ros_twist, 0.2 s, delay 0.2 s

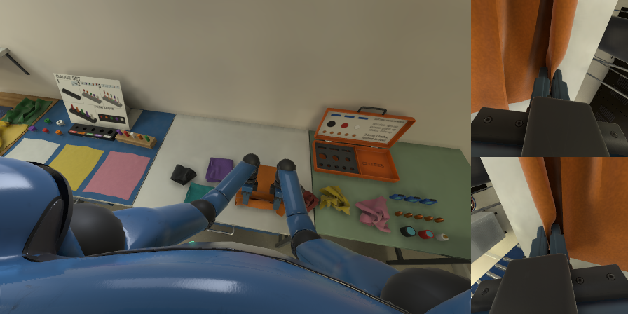R 382 -138 828, -49 0 -87, 87 -1 -49, 7. L 382 12 827, -50 0 -87, -87 0 50, 7. Base. Head 10 58. Camera 98 12 1688, 52 9 -85, 17 -98 0

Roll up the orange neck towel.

right_twist: {linear: {x: -0.031, y: 0.002, z: 0.028}, angular: {x: -0.01, y: -0.22, z: 0.01}}
right_gripper: {position: 0.005}
left_twist: {linear: {x: -0.028, y: 0.003, z: 0.024}, angular: {x: -0.01, y: -0.22, z: 0.00}}
left_gripper: {position: 0.005}
cmd_vel: {linear: {x: 0.000, y: 0.000}, angular: {z: 0.00}}
head: {pan: 0.00, tilt: 0.00}
